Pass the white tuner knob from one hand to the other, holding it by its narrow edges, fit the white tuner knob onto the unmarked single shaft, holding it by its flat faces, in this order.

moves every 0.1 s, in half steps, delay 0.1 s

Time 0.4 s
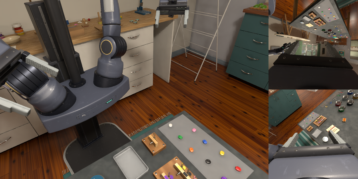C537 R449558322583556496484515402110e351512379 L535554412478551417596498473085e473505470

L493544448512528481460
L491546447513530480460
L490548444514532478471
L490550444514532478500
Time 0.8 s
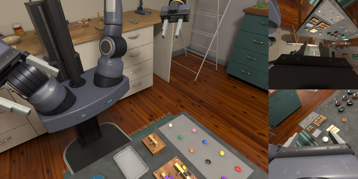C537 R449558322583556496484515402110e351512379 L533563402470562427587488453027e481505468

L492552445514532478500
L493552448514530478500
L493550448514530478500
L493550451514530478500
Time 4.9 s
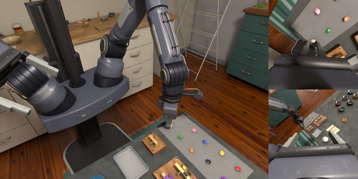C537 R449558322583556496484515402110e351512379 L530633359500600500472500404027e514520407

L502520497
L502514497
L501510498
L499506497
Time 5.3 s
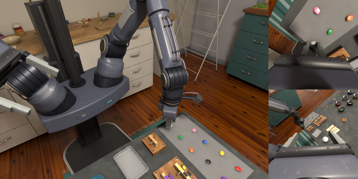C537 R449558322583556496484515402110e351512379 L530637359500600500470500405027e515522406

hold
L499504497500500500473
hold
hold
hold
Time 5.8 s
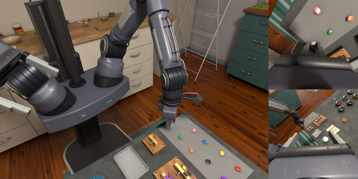C537 R449558322583556496484515402110e351512379 L530637359500600500470500405019e515522406

hold
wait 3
L500496496
L500486496500502500500
L502466494497506498500
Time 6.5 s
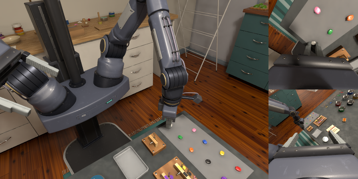C537 R449558321583556496484515402110e351512379 L530636359500600500470500405015e515521406

R500504496500500500460 L500452493492510497500
R509506496503500502460 L498446492487518494500
R521510497507498504460 L497448489481524493500
R541518495515496507460 L496448483478528491500
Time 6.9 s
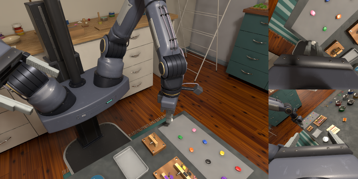C537 R451558322582558497485517403089e353511377 L530625358503599490458492409015e512515415

R556522497518494509460 L493452481478530491500
R568526498521494511460 L489452479478532491500
R568526500521494511460 L487454480476530492500
R568528500523494512471 L484454476476530492500
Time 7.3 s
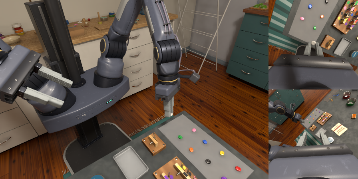C537 R464563322577563509487529405031e364506365 L528614355506596473439482423015e510511426

R568528500523492512500 L481456474476530492500
R568530500523492512500 L479458473476530490500
R569530503521494511500 L476460471476530490500
R570530506520494513500 L473460469475532491500
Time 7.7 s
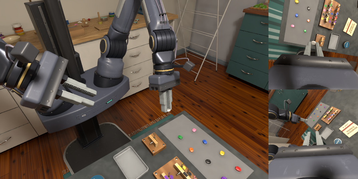C537 R478568323570567523488543411017e378505351 L523605350504590456423475441015e509509435

R570530506520494513500 L472462466476532492500
R567530507523494512500 L470464465476530492500
R566532508523494512500 L466468464476530492500
R564534512523494512500 L464470463475530491500
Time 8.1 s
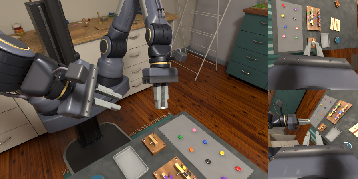C537 R492574325563569537488556418017e394507340 L517597344498581441411472465015e509509440

R564536514521494511500 L463470460475530491500
R560538517520494510500 L462474459478530491500
R552538519515494510500 L462478462479528492500
R538532515510496506500 L470484469483522494500
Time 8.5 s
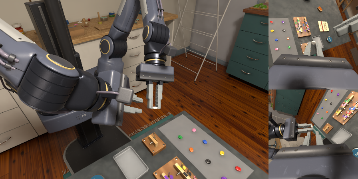C537 R504581329555567549486565426017e409512332 L510591337489570430404474489015e513511442

R524522510 L481490478488514497500
R510512504503500499500 L490496486
hold
hold
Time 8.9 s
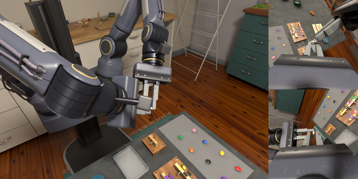C537 R507583331554567551486567427017e412514331 L508589335486567427403475496015e515512442

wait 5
R500504496
R502506494 L495504492
hold
R502504494
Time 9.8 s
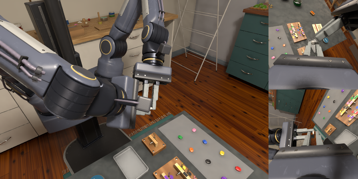C537 R507584331554567551486567427017e412514330 L508589335486567427403475496015e515512442

hold
hold
R503510502499500502500
R509516508
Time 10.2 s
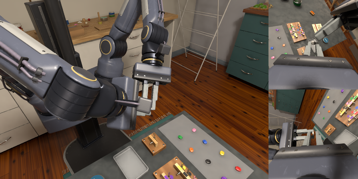C537 R507584331554567551486567427017e412514330 L507589335486567427403475496015e515512442

R511520512499502502500
R511518509
R507516507
R506512502
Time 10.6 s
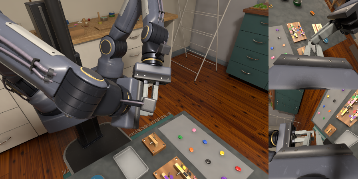C537 R509587333554568550485566427017e414514331 L508589335486567427403475496015e515512442

hold
hold
R501502498500500500483
hold
hold
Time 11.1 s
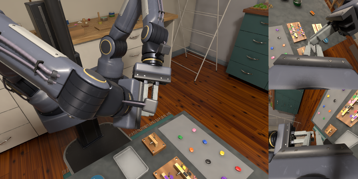C537 R510587334554568550485566427017e415515330 L507589335486567427403475496015e515512442

hold
hold
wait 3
L498504492500500500515
hold
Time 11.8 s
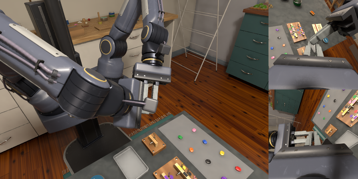C537 R510587334554568550485566427007e415515330 L508589335486567427403475496015e516512442

hold
hold
hold
hold
L500496500
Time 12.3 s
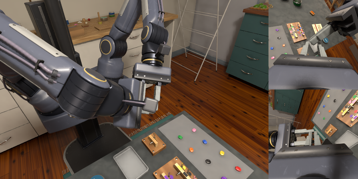C537 R510587334554568550485566427007e415515330 L507589335486567427403475496030e516512442

L504486509
R502504494500498500500 L513470525
R504506490497496498500 L524452541
R504514490493492493500 L535440553
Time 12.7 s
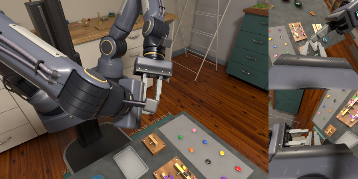C537 R510588333554568550486566426007e415515330 L510583341486567427403475496030e512511450

R504526493486486489500 L545434557
R504536498481482486500 L550436552
R503542502476478482500 L557438548
R501542506474478481500 L552448537
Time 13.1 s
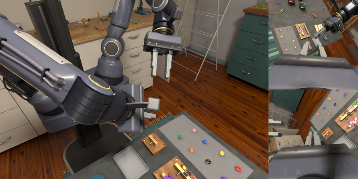C537 R511592333554569548499558419007e416516329 L519571353486567427403476496030e500507459

R500544507474476481500 L542462524
R498544506474476481500 L526480512
R498546506474476481500
R500544504473478483500
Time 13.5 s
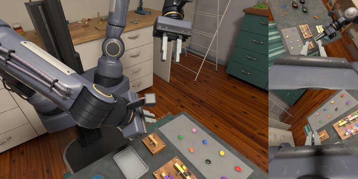C537 R511602335556570544523538410007e416519325 L526563359486566427403475496030e491504460

R501546506473476483500 L503504492
R501544503474476481500
R501544503476476482500
R499544502476478482500
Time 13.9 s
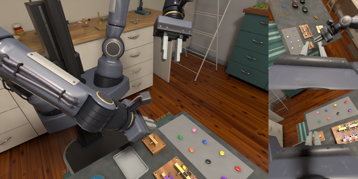C537 R511609337558571541540519410007e417521323 L526563359486566427403475496030e491504460

R499544502477480483500
R500542500482484487500
R501534498491490492500
R501522498495496497500
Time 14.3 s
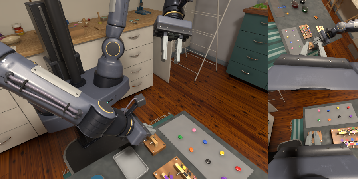C537 R511618338560570538553501415007e417527316 L526563359486566427403475496030e492504460

hold
hold
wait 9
L504504493
hold
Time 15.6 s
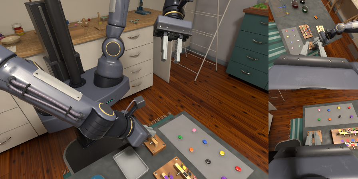C537 R511619338560571538553500415007e417528316 L526563359486566427403475496030e492504460

hold
hold
R504504500
R511504505
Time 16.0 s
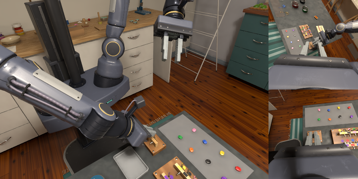C537 R511619338560571538553500415007e417528316 L526563359486566427403475496030e492504460

R515504507500498500500
R515504507
R511504505
R506506502
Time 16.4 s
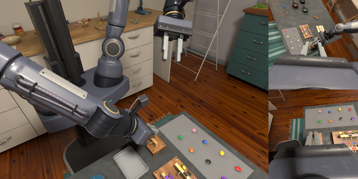C537 R514619340560571538554500416007e420528317 L526563359486566427403475496030e492504460

R503506499
R501506498
R501506498
R499508497
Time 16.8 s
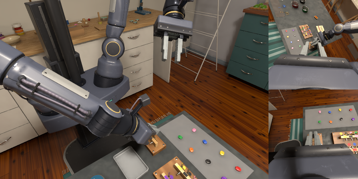C537 R514620340560571538554500416007e421528316 L526563359486566427403475496030e492504460

R499510497
R499510497
hold
hold
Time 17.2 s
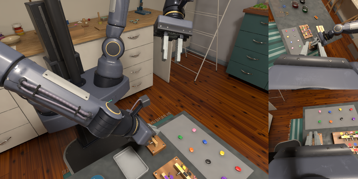C537 R514620340560570538554500416007e421529316 L526563359486566427403475496030e492504460

R499506497
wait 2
R499508497
R499512497
R499516497
R499516497
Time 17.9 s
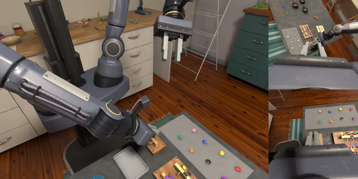C537 R514621340560570538554500416007e421530315 L526563359486566427403475496030e492504460

R499516497
R499512497
R499512497
hold
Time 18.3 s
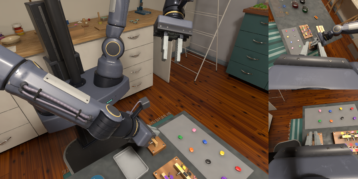C537 R514622340560570538554500416007e421531315 L526563359486566427403475496030e492504460

hold
R499508497
R499506497
R499504497
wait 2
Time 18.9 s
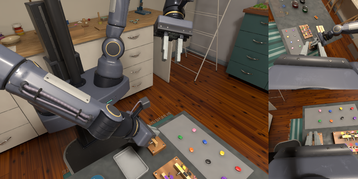C537 R514622340560570538554500416007e421530315 L526563359486566427403475496030e492505460

hold
R499506497500500500519
hold
hold
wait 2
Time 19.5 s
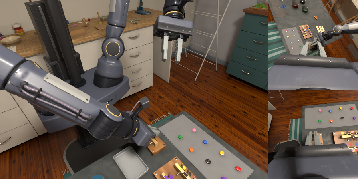C537 R514622340560570538554500416019e421530315 L526563359486566427403475496030e492505460

hold
R500502496
R495492492
R488478490
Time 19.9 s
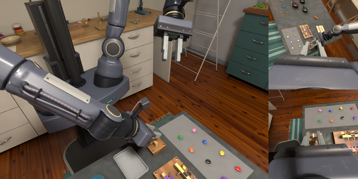C537 R514622340560571538554500416026e421530315 L526563359486566427403475496030e492504460

R476456482
R467442477
R461432471
R460436473
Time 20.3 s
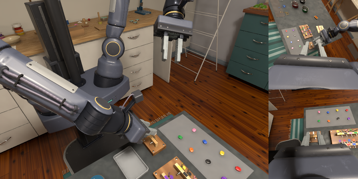C537 R508610336560570538553500416026e412522320 L526563359486566427403475496030e492504460

R470450476
R480468483
R492488490
hold
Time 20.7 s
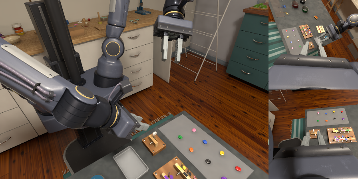C537 R503602333560570538554500416026e407518324 L526563359486566427403475496030e492505460

R499502497
hold
hold
hold
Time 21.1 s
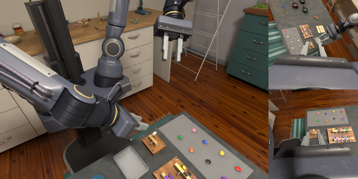C537 R503602333560571538554500416026e406517324 L526563359486566427403475496030e492505460

hold
hold
hold
